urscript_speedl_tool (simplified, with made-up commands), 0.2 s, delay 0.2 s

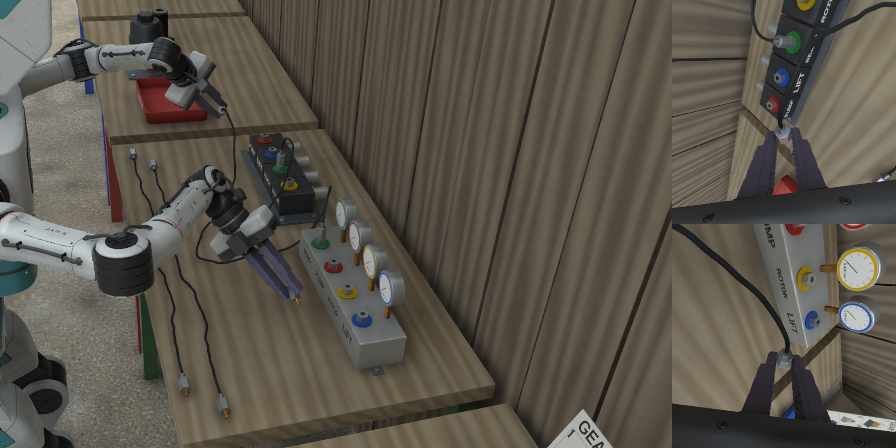R -2 1000 1270, 66 72 -21, 71 -69 -15, 20. L -212 927 1878, 40 74 55, -45 68 -58, 20. Base. Camera 1144, 5 55 83, 100 -9 0

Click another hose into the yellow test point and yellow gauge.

right: speedl(in_tool([0.093, 0.045, 0.033, 0.05, 0.54, 0.51]), a=5)
right: rq_move(255)
left: speedl(in_tool([0.205, -0.020, -0.010, -0.01, 0.55, -0.46]), a=5)
left: rq_move(255)
set_base([0.000, 0.000, 0.00])
